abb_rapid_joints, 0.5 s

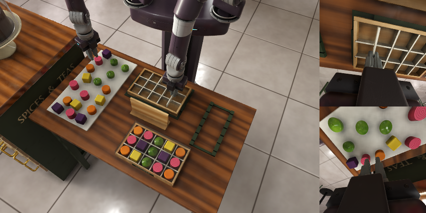R joints 42 29 29 122 -47 1 -55, 257 -370 112, -1 0 -100, 87 -49 0, 16. L joints -28 30 51 89 2 12 11, 336 41 55, -4 1 -100, -26 -97 0, 3. Torso joints 770. Base. Camera 952 122 939, -51 -12 -85, -24 97 0
T_ROB_R: MoveAbsJ [42.2,29.1,28.8,121.7,-47.3,0.6,-55.4], vmax, fine, tool0;
T_ROB_R: g_MoveTo 16.3;
T_ROB_L: MoveAbsJ [-27.8,30.1,51.2,89.3,1.7,11.8,11.4], vmax, fine, tool0;
T_ROB_L: g_MoveTo 3.3;
Set_torso [769.6];
Set_base [0.0,0.0,0.0];

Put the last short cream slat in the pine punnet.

T_ROB_R: MoveAbsJ [42.2,29.2,28.7,121.7,-47.3,0.7,-55.4], vmax, fine, tool0;
T_ROB_L: MoveAbsJ [-28.1,31.3,51.6,88.6,0.0,10.5,13.3], vmax, fine, tool0;
T_ROB_L: g_MoveTo 0.3;
Set_base [-0.1,0.0,0.0];
